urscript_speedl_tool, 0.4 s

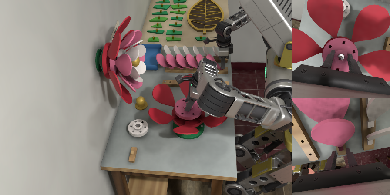R 297 1036 1292, 5 100 -1, 16 1 99, 30. L 81 940 927, -34 94 5, 15 0 99, 41. Base. Camera 1086, -7 69 72, 100 10 0

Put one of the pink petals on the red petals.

speedl(in_tool([0.000, 0.000, 0.000, 0.00, 0.00, 0.00]), a=5) # right
rq_move(185) # right
speedl(in_tool([-0.008, 0.000, 0.023, 0.00, 0.00, 0.00]), a=5) # left
rq_move(178) # left
set_base([0.000, 0.000, 0.000])
